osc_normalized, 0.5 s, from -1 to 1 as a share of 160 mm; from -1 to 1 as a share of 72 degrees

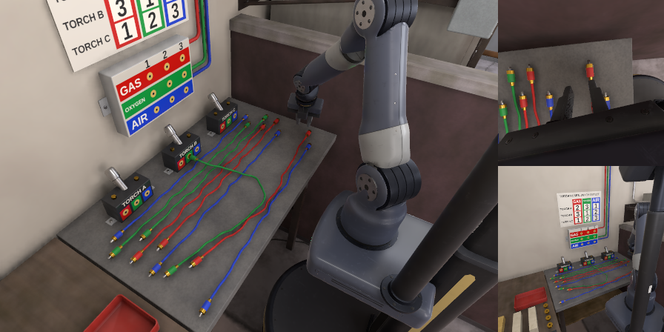R 383 -305 75, 7 -35 -94, -98 -19 0, 28. Base. Camera 88 620 748, 35 -63 -69, -86 -51 3

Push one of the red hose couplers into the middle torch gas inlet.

[-0.086, -0.121, -0.103, -0.001, -0.002, -0.074, 0.50, 0.000, 0.000, 0.000]
